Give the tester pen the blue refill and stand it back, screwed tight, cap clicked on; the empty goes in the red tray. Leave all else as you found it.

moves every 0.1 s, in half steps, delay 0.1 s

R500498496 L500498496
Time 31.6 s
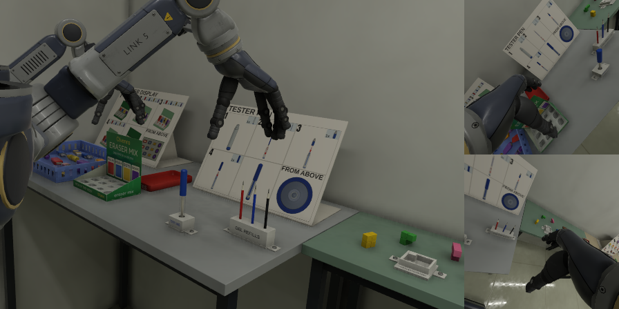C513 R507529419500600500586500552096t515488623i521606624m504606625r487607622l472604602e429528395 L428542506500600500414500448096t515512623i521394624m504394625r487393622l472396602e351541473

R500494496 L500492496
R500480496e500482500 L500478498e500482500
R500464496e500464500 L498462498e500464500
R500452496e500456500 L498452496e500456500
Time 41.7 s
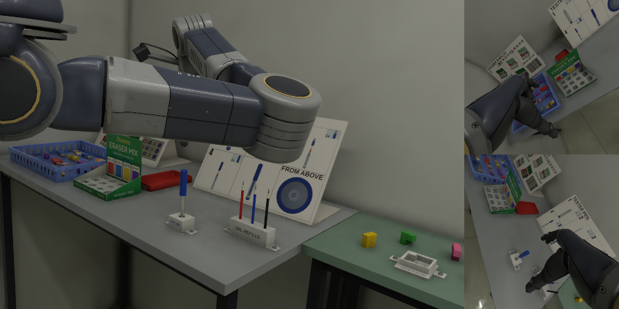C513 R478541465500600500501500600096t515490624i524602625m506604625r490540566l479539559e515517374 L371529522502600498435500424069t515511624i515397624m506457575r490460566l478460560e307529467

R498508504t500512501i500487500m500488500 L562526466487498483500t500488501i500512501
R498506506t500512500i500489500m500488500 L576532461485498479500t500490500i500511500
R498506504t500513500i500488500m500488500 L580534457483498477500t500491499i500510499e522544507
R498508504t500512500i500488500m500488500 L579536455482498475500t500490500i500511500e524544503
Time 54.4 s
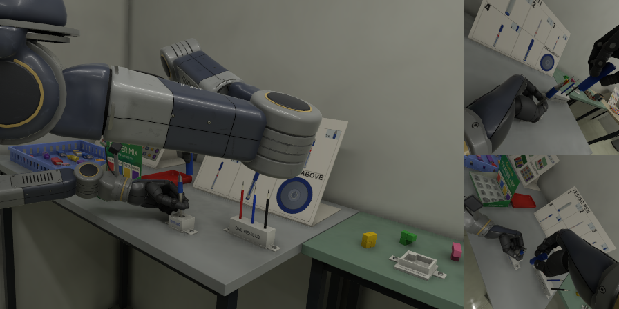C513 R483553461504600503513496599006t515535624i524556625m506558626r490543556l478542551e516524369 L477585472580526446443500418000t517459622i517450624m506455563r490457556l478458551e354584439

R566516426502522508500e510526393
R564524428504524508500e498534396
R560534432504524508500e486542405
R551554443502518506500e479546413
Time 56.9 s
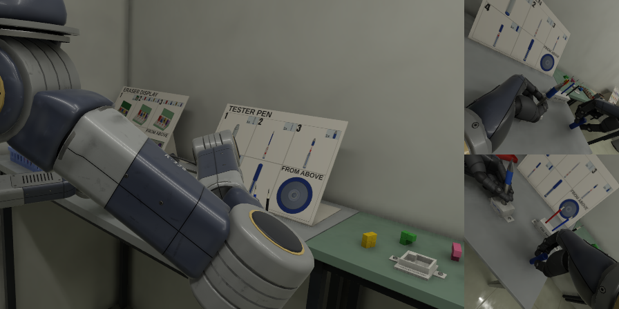C513 R504588438503600504536496593006t515535624i524556625m506558626r490543556l478542551e507547335 L477585472580526446443500418000t517459622i517450624m506455563r490457556l478458551e354584439

Rt500504499i500498499m500498499
Rt500499500i500501500m500501500
Rt500498500i500502500m500502500
Rt500497500i500503500m500503500
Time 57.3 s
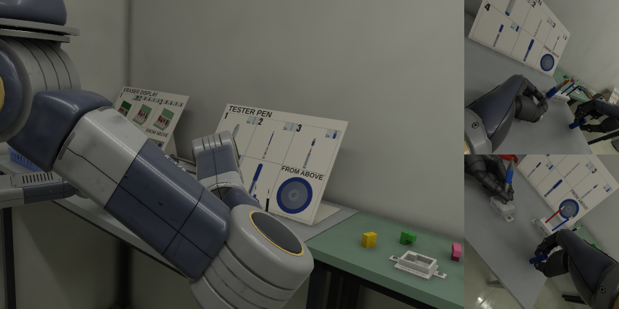C513 R504588438503600504536496593010t515533624i524557625m506559626r490543556l478542551e507548335 L477585472580526445443500418000t517459622i517450624m506455563r490457556l478458551e354584439

Rt500496500i500504500m500504500
Rt500490500i499512500m500511500r500498504l500499504
Rt500492500m500509500l500499503
Rr500498507l501498506
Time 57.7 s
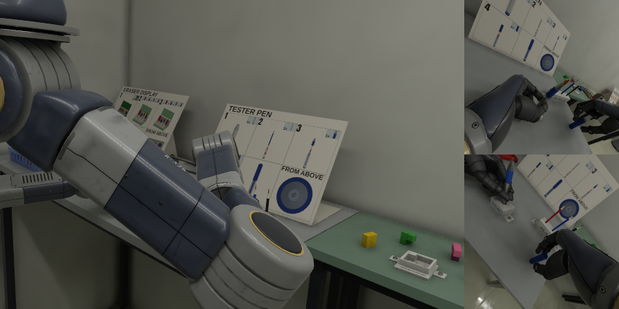C513 R504588438503600504536496593025t515526624i524566625m506567626r490542558l478541553e507548335 L477585472580526445443500418000t517459622i517450624m506455563r490457556l478458551e354584439

Rr500500504l500499503
Rr500500504l500500503
Rl500500502
Rr500500502
Rr500500502
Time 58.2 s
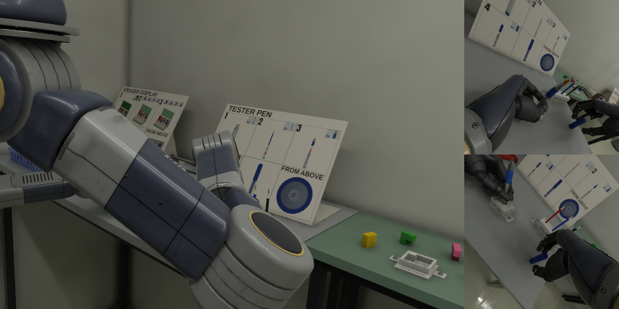C513 R504588438503600504536496593032t515523624i523570625m506570626r490541565l478539558e507548335 L477585472580526445443500418000t517459622i517450624m506455563r490457556l478458551e354584439

Rl501500501
Rr500499501
hold
R494494502
R494472502
R496450500
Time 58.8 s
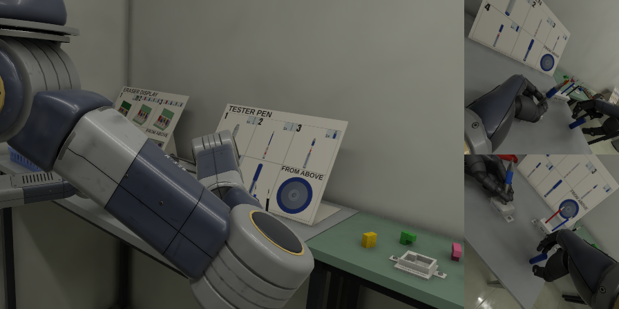C513 R504586439503600504536495593032t515523624i523570625m506570626r490540566l479539559e507547336 L477585472580526445443500418000t517459622i517450624m506455563r490457556l478458551e354584439

R496444500
R492450502500500500500e516472507
R483464509508508506500e504494504
R473480514519520511500e486526501
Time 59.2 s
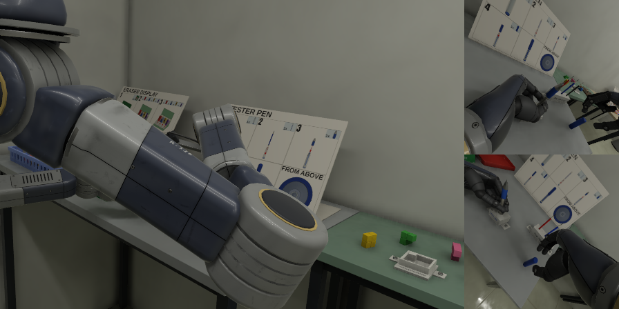C513 R504576439502600505536495593032t515523624i523570625m506570626r490540566l479539559e510542337 L477585472580526445443500418000t517459622i517450624m506455563r490457556l478458551e354584439

R467490516523524513500
R465490518523524513500
R463488518523524513500
R463488518523524513500
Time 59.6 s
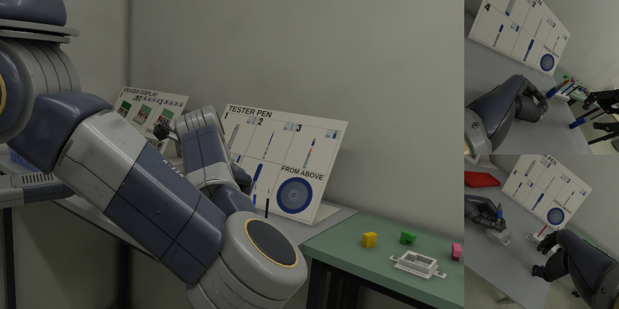C513 R497574443495597522553484583032t515523624i523570625m506570626r490540566l479539559e506550337 L477585472580526446443500418000t517459622i517450624m506455563r490457556l478458551e354584439

R465490518521524513500
R465492518521524513500
R463490518523524513500e461546512
R463490518523524513500e459546513
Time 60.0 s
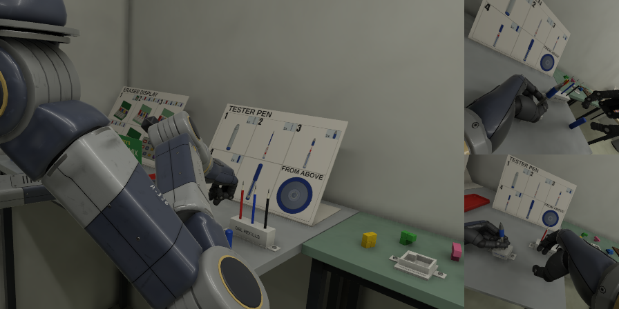C513 R489571448490591541571477566032t515523624i523570625m506570626r490540566l479539559e496564340 L477585472580526445443500418000t517459622i517450624m506455563r490457556l478458551e354584439

R463490518523524511500e453546517
R463492518523524511500e449546517
R463490518523524513500
R463490518523524513500
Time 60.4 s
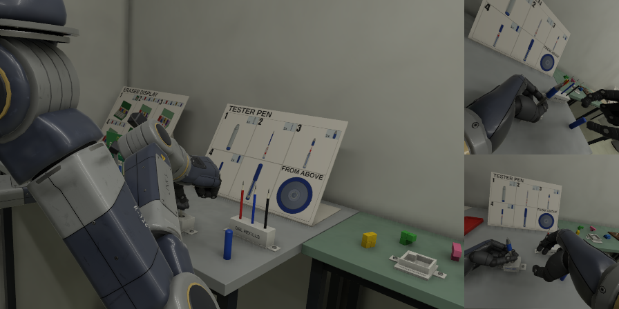C513 R483569452491581558584474548032t515523624i523570625m506570626r490540566l479539559e485574344 L477585472580526445443500418000t517459622i517450624m506455563r490457556l478458551e354584439

R463492518523524513500
R463492518523524513500
R465494518523524513500
R469494518523524513500e451522521
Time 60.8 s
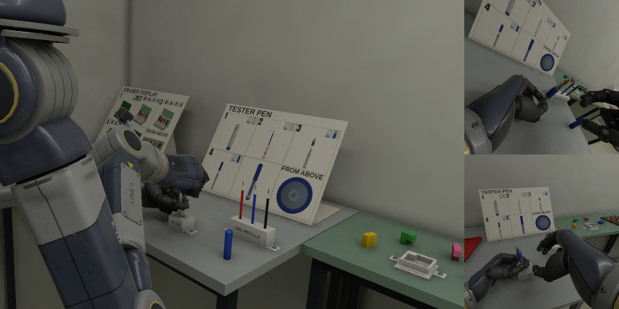C513 R476567457496569573593477527032t515523624i523570625m506570626r490540566l479539559e471581349 L477585472580526445443500418000t517459622i517450624m506455563r490457556l478458551e354584439

R473498520521524513500e459516520
R477502523521524511500e465512522
R482506527523524511500e475506522
R488512529523524513500e489502525
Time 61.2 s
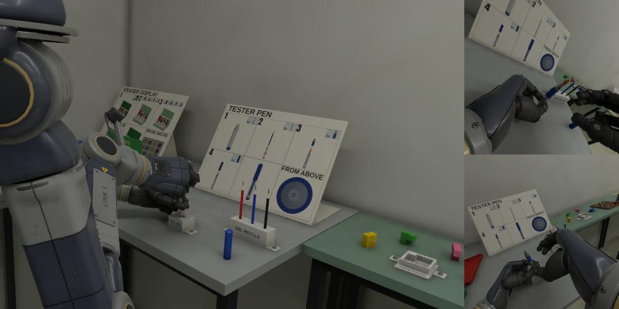C513 R472567462504556583598483506032t515523624i523570625m506570626r490540566l479539559e464584354 L477585472580526445443500418000t517459622i517450624m506455563r490457556l478458551e354584439

R494514528523524513500e500500528
R496514526521522511500e508498530
R495508516512512507500
R496500506504504502500
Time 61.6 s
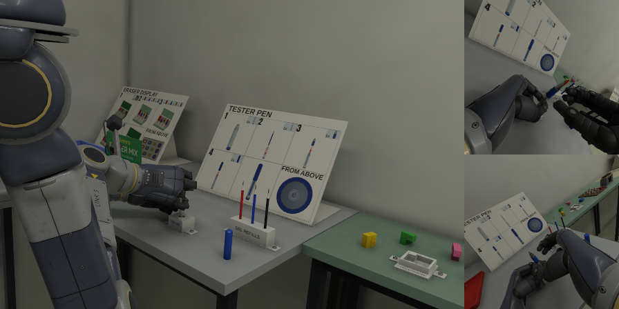C513 R472570467513544589599492490032t515523624i523570625m506570626r490540566l479539559e464584359 L477585472580526445443500418000t517459622i517450624m506455563r490457556l478458551e354584439

hold
R496498500500500500500
hold
R494500502
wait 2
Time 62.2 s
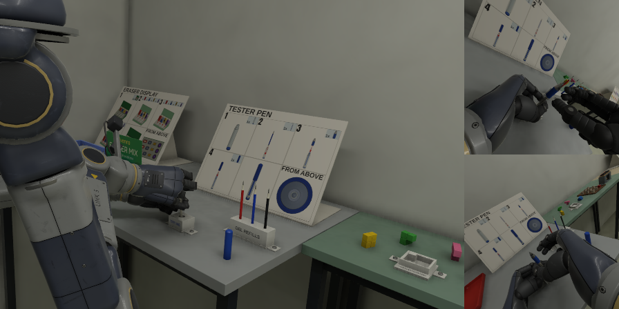C513 R472570467513544589599492490032t515523624i523570625m506570626r490540566l479539559e465584360 L477585472580526446443500418000t517459622i517450624m506455563r490457556l478458551e354584439

hold
R499502510t500504499i500499500m500497499
R501508518t501515497i500493499m500492498r500500498l500500499
R501510520t501505499i500498499m500497499r500501500l500499500
R499508518500498498500t501514496i499492498m500493497r500500498l500500499
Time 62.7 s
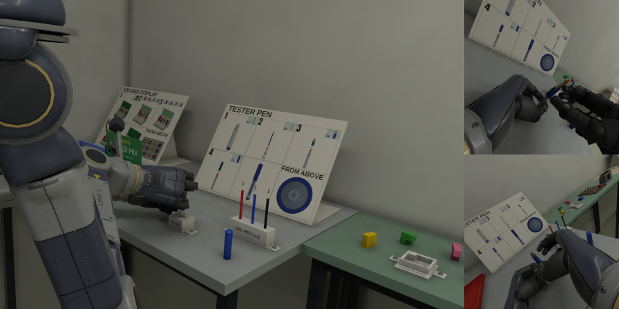C513 R473571469513544589599492490019t515532623i523566625m506565624r490540565l479539559e466583362 L477585472580526445443500418000t517459622i517450624m506455563r490457556l478458551e354584439

R497504512t500494502i500502501m501503501r500500501l500500501
Rt499493502
Rm500504502
Rt500502500i500497500m500497500
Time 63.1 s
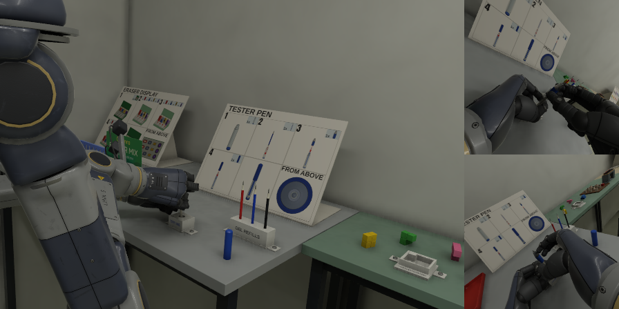C513 R474572471512544589599491490023t515529624i523567625m507567625r490540566l478539559e467582362 L477585472580526446443500418000t517459622i517450624m506455563r490457556l478458551e354584439

Rt500505500i500495500m500495500
Ri500495500m500495500
Rt500503500i500495500m500495500
Rt500503500i500495500m500495500
